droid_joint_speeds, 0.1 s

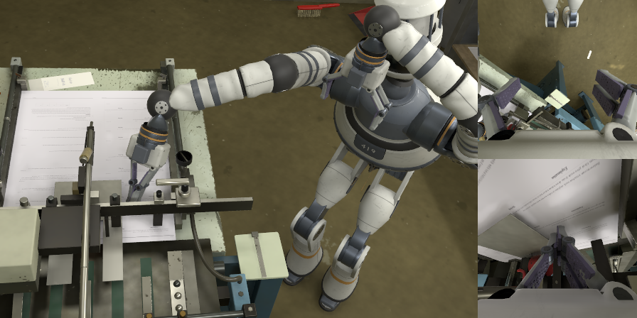R joints 147 -6 -48 67 78 -56 -70, 646 -344 838, 54 12 -84, -22 97 -1, 0. L joints 165 3 101 76 -43 -110 86, 278 -35 1068, 0 0 -100, 0 100 0, 120. Torso joints 344. Camera 1240 228 1863, -61 -33 -72, -58 80 13

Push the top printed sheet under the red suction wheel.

[-0.04, 0.02, -0.02, -0.13, -0.04, -0.03, 0.10, 1.00, 0.00, 0.00, 0.00, -0.01, 0.00, 0.00, 0.00, 0.00, 0.000]
